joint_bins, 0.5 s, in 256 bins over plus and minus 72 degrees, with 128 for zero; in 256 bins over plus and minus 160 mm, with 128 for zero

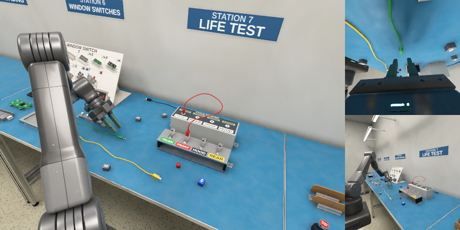R joints -47 56 72 -27 86 148, 509 252 905, 0 -67 -74, 100 0 0, 26. Torso joints 448. Base. Camera -61 -261 1498, 75 32 -57, 42 -91 4

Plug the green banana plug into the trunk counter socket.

129 132 132 127 120 131 60 128 128 128 128
